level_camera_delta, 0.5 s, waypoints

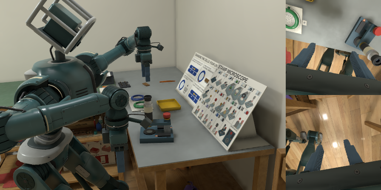R -92 467 716, -1 100 -1, 12 0 -99, 47. L -5 369 1302, 1 100 -1, 19 -1 -98, 80. Base. Camera 616, -2 33 94, 100 5 0

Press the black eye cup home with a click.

R500500500500500500500 L500500526501500500500 B500500500
